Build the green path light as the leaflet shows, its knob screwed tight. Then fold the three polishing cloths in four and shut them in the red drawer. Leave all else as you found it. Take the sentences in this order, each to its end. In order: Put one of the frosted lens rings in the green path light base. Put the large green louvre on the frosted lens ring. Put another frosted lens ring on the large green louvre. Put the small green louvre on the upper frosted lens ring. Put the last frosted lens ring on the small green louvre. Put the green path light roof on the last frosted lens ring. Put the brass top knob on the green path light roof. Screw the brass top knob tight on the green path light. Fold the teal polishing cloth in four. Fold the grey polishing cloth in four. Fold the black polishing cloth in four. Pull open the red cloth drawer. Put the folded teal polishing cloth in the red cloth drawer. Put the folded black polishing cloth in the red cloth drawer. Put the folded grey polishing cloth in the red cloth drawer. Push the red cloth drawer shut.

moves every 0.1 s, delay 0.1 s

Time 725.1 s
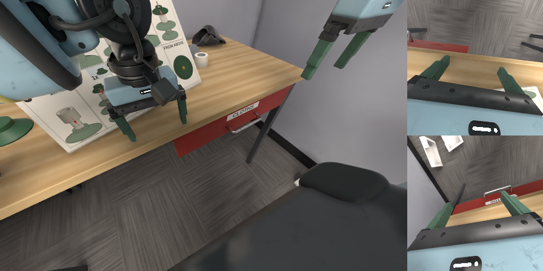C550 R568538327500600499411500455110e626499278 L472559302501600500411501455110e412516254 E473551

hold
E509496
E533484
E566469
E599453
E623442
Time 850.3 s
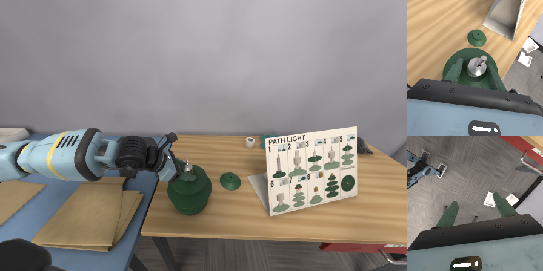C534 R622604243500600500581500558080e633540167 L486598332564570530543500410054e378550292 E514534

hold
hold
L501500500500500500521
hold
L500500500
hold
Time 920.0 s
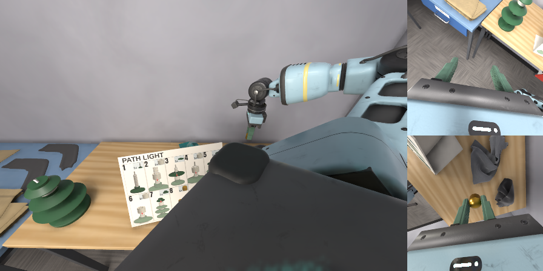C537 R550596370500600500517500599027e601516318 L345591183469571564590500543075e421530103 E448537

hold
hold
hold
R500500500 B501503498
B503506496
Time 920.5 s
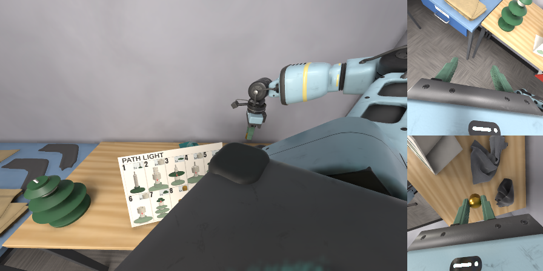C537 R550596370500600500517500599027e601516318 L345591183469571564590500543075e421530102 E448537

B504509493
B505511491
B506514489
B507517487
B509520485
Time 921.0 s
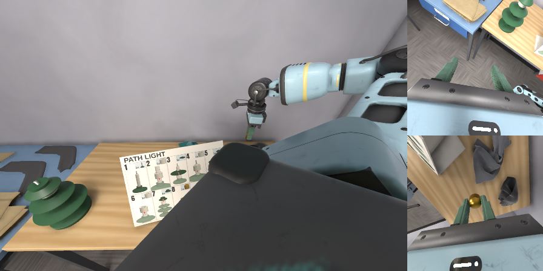C537 R550596370500600500517500599027e601516318 L345591183469571564590500543075e421530102 E448537

B510522484
B511524482
B512526480
B513529478
B514531476
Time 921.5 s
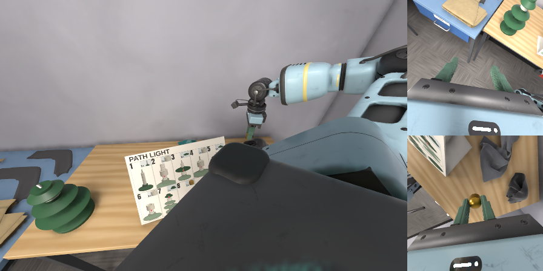C537 R550596370500600500517500599027e601516318 L345591183469571564590500543075e421530102 E448537

B515532475
B516533474
B516535474
B516536473
B517537472
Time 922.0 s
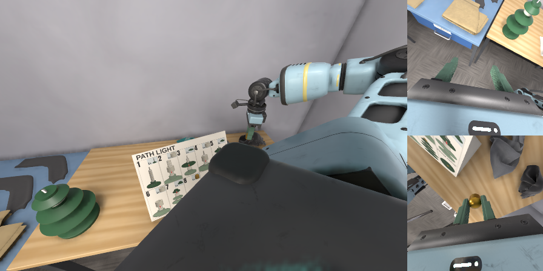C537 R550596370500600500517500599027e601516318 L345591183469571564590500543075e421530102 E448537

B518538470
B518539470
B518539470
B518539471
B518539471
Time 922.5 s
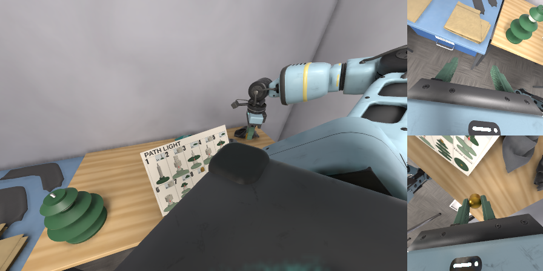C537 R550596370500600500517500598027e601516318 L345591183469571564590500543075e421530103 E448537

B518538470
B518537470
B517537472
B517537473
B516535473
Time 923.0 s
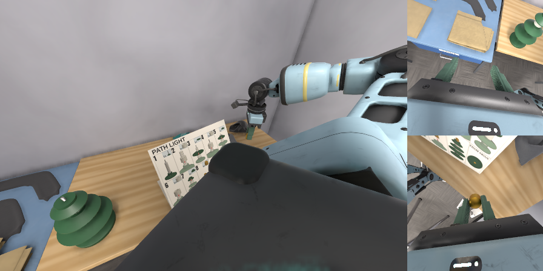C537 R550596370500600500517500598027e601516318 L345591183469571564590500543075e421530103 E448537

B515533474
B515532475
B514531477
B513529478
B512526480
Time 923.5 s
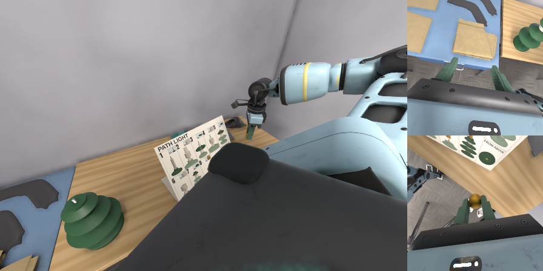C537 R550596370500600500517500598027e602516318 L345591183469571564590500543075e421530103 E448537

B511524482
B510522484
B509519485
B507516487
B506514489
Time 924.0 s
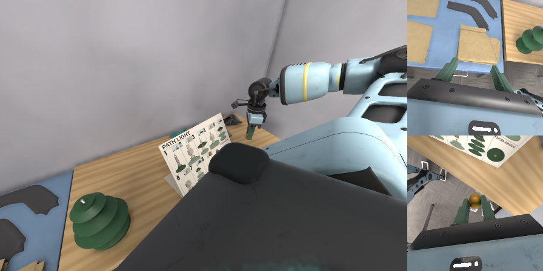C537 R550596370500600500517500598027e602516318 L345591183469571564590500543075e421530103 E448537

B505512491
B504509494
B502505496
B501502498
hold
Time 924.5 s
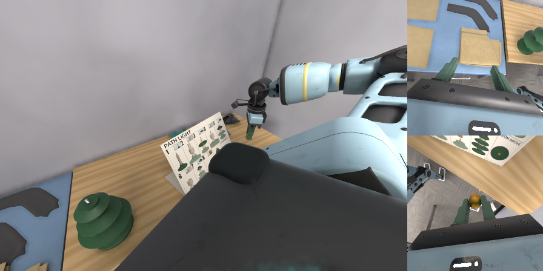C537 R550596370500600500517500598027e602516318 L345591183469571564590500543075e421530103 E448537

hold
hold
hold
E504500
E522504
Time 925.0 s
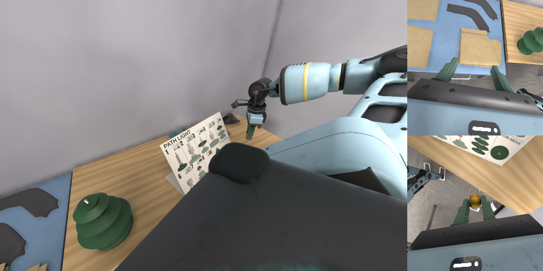C537 R550596370500600500518500598027e602516318 L345591183470570564590500543075e421530103 E449537

E552511
E586518
E615524
E632528
E635529
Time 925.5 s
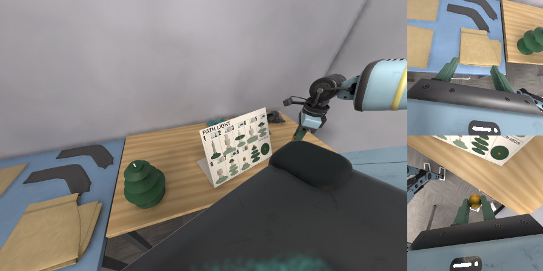C542 R608594333500600500559500581027e632513263 L342589255501571571600500499075e375528150 E475543

E622526
E595520
E559512
hold
hold
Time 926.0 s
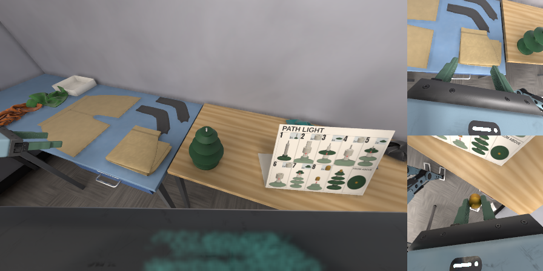C548 R645591271500600500590500544027e634511199 L373587325533571563588500453075e353526217 E502549

hold
hold
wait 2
R482498508500499500500 L514507501501504499494
R464497516500498500500 L527513502501507499500
R457498520 L532516503501508498493
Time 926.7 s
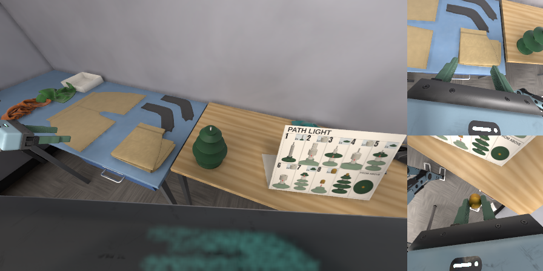C548 R640591272500600500590500544027e634511199 L379588327537570561586500448069e353527221 E503549

R457497520500498500500 L532516504502508498493
R457497519 L532516503502509498493
R457497519500498501500 L532515502502509498493
R457497519500498501500e514531527 L532515502501508498495
R458498519500498500500 L531516502501508499493
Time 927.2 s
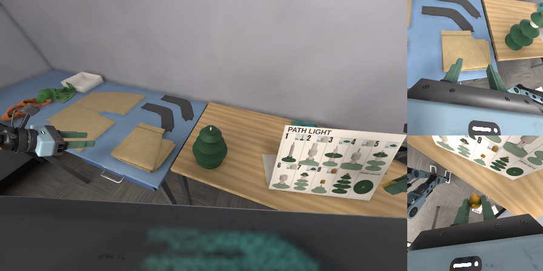C548 R617589282500600500588500547027e640521211 L396597328549566557576499435054e351534228 E503549

R464498517500498500500 L527513502502507499500
R470498514 L523511502501506499500
R471499512500499501500e500571540 L522511501501506499494
R467499514e492563547 L524512502501507498500
R461497518500498500500e486543554 L527513503502507498495
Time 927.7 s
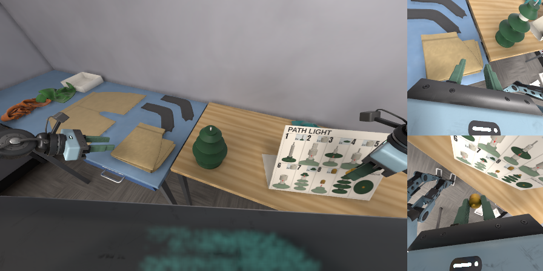C548 R598588290499600500587500549027e642554233 L410604330557564551567499426042e351542236 E503549

R458498519500497500500e484525553 L530516503501508498500
R457497519e483510550 L531516502501508498495
R457496519500498500500e481500548 L531515502502508498500
R458496519e480493545 L531515501502508498494
R460499521e481489540 L531515502502509499500
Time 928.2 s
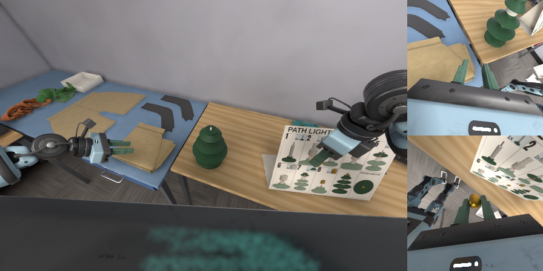C548 R576586301501600500585500553027e632559261 L427613331567560544555499417027e353554246 E503549

R462503522e480486536 L531516502501509499495
R463503523e480482533 L531515503502508498500
R463502523501499501500e478479531 L531515502502506498496
R463503522e476479530 L529515502501504499500
R463502522e473485529 L528512504500502500497
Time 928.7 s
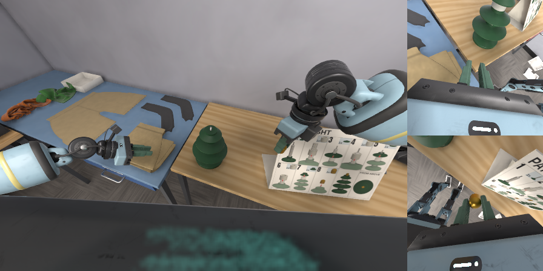C548 R555588313500600500584500554027e620550279 L445621332574557535543500410017e359566256 E503549

R464503523 L528513504
R464502523 L528513505500499500496
R463503523 L528513504
R463503522 L528513504
R463502522 L528513504
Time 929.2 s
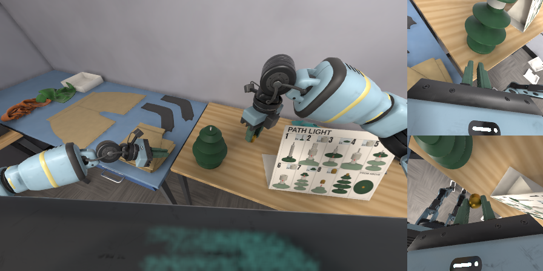C548 R535590325500600500584500554027e601549293 L460628334574557535542500409010e366574266 E503549

R463502523 L528513504500500500496e517513517
R464503523 L528513504
R464503523 L527513504500500500497
R463503522 L528514503
R465502521 L527512504
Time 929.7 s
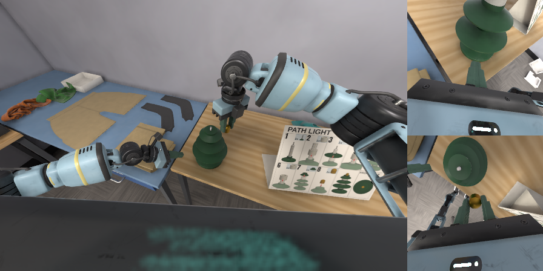C548 R515591338500600500584500554027e580548302 L476636336575557534542500409000e377583274 E503549

R478501514 L517508503
R492501505
R500500500 L500500500
hold
hold
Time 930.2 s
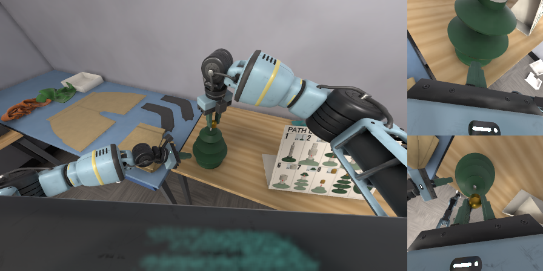C548 R507592343500600500584500554027e573548304 L482639337575557534542500409000e380586276 E503549

hold
L506506503
L513511506
L516513507500500501500
L515513508
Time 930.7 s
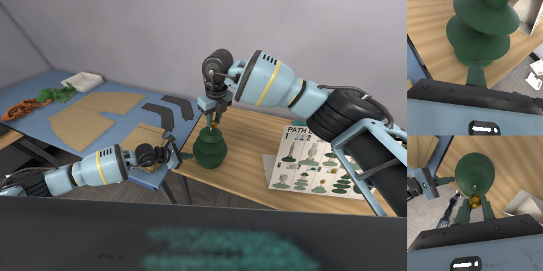C548 R507592343500600500584500554027e573548304 L485642339574557534542500409000e385589278 E503549

L515513508
L514512507
L509507504
hold
hold
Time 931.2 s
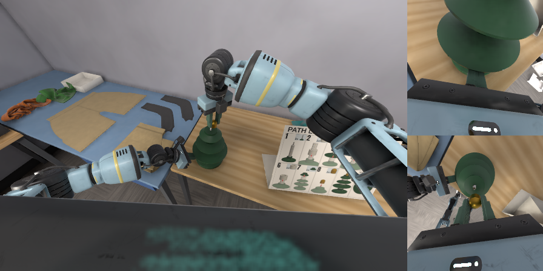C548 R507592343500600500584500554027e573548303 L492648342574558534542500409000e391592280 E503549

hold
L500501500
L500502500
L500503500
L500503500
L500503500
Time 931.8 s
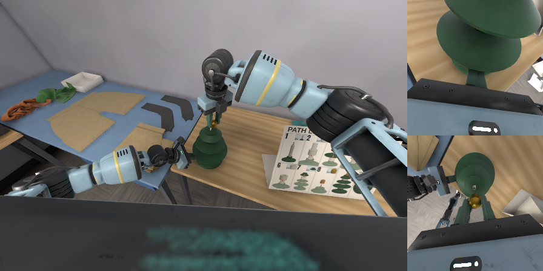C548 R507592343500600500584500554027e573548304 L492648342574558534542500409000e391593280 E503549

L500503500
L500504500
L500504500
L500503500
L500503500e500498502
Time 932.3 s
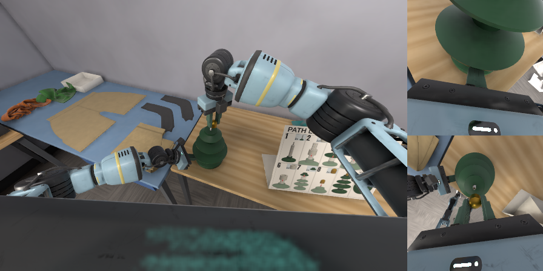C548 R507592343500600500584500554027e573548304 L492650342574558534542500409000e392593280 E503549

L500503500
L500502500
L500503499500500499500
L500504500
L500500500
